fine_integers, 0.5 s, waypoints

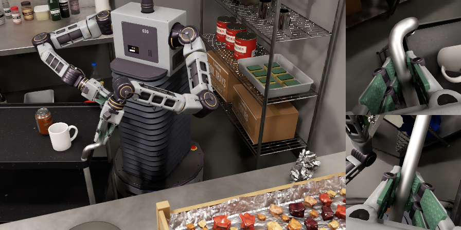R 438 55 23, -14 88 -46, 23 -42 -87, 20. L 672 171 24, 41 -28 -87, 43 -78 46, 21. Camera 1596 1050 951, -72 -42 -55, -49 87 -2
43834,5452,2258,-20242,-3265,-85,2043,67155,17051,2358,25976,7463,4545,2071

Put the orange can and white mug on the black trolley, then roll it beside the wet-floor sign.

43834,5462,2224,-20244,-3257,-72,5961,67165,17073,2299,25983,7468,4526,5989
